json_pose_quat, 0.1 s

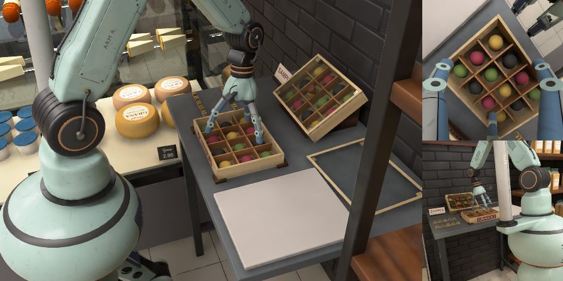R 376 106 68, -14 -18 -97, -39 91 -11, 142, tips 0 -82 147, 71 41 147, -71 41 147. Base. Camera 106 -757 732, 17 77 -61, 96 -27 -7
{"arm": {"position": [0.376, 0.106, 0.068], "rotation": [0.088, 0.194, -0.974, 0.073], "gripper": 0.142, "thumb": [0.000, -0.082, 0.147], "index": [0.071, 0.041, 0.147], "middle": [-0.071, 0.041, 0.147]}, "base": [0.000, 0.000, 0.000]}

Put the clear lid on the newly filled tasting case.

{"arm": {"position": [0.379, 0.108, 0.079], "rotation": [0.103, 0.117, -0.986, 0.062]}}
